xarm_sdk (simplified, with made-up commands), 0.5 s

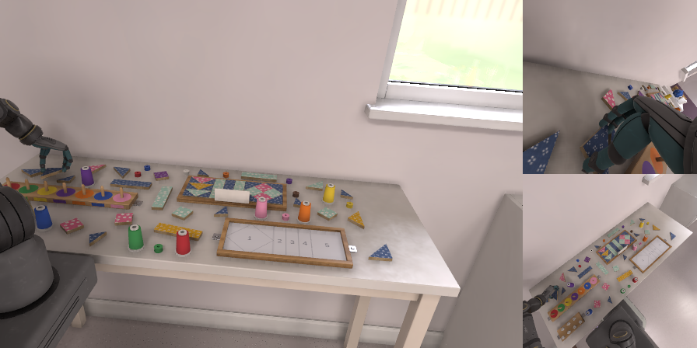R 530 173 33, 0 0 -100, 49 -87 0, 43, tips 13 -6 104, 22 50 107, 5 50 107. Base. Camera -437 -468 567, 89 1 -46, 5 -100 7
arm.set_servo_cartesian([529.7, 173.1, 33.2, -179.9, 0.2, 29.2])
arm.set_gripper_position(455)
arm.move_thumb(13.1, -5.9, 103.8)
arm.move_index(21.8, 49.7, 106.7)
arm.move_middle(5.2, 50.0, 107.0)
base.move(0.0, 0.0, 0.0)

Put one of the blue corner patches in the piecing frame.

arm.set_servo_cartesian([581.9, 156.4, 35.0, -179.7, 0.7, 39.8])
arm.set_gripper_position(293)
arm.move_thumb(13.1, 2.0, 104.9)
arm.move_index(20.0, 44.6, 105.2)
arm.move_middle(5.2, 45.1, 105.0)
base.move(0.0, -0.1, 0.0)
